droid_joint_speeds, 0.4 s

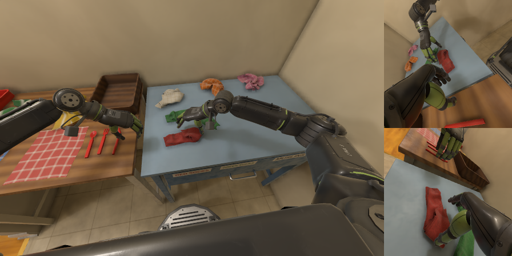R joints 62 40 -73 103 73 -51 -6, 477 -55 875, 3 7 -100, 45 89 8, 96, tips 15 -12 123, 21 104 125, 4 106 125, -13 107 122, -27 102 103. L joints 73 60 -77 103 108 -65 -49, 437 198 923, -1 0 -100, -9 100 1, 44, tips 15 -17 124, 21 -76 126, 4 -76 125, -13 -77 122, -28 -79 109. Torso joints 413. Base. Head -8 52. Camera 97 -10 1374, 61 -9 -79, -14 -99 0

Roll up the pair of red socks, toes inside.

[-0.05, -0.03, -0.03, -0.05, -0.05, 0.03, -0.02, 0.00, 0.000, 0.000, 0.000, 0.000, 0.000, 0.000, 0.000, 0.000, 0.000, 0.000, 0.000, 0.000, 0.000, 0.000, 0.000, 0.00, 0.00, 0.00, 0.00, 0.00, 0.00, 0.00, 0.54, 0.000, 0.000, 0.000, 0.000, 0.000, 0.000, 0.000, 0.000, 0.000, 0.000, 0.000, 0.000, 0.000, 0.000, 0.000, 0.000, 0.000, 0.000, 0.000, 0.00, 0.00]
